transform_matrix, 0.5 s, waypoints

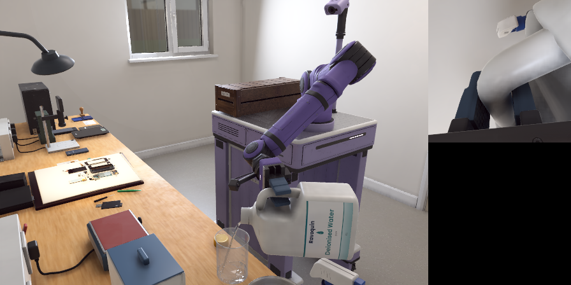R 723 -743 254, 91 -38 -18, -14 13 -98, 24. Camera 1232 -1251 634, -80 50 -32, 54 84 -2
matrix: -0.397 -0.136 0.908 0.723 -0.916 0.128 -0.381 -0.743 -0.064 -0.982 -0.175 0.254; gripper: 0.024

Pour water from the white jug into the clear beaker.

matrix: -0.393 -0.094 0.915 0.722 -0.911 0.172 -0.374 -0.744 -0.122 -0.981 -0.153 0.260; gripper: 0.000
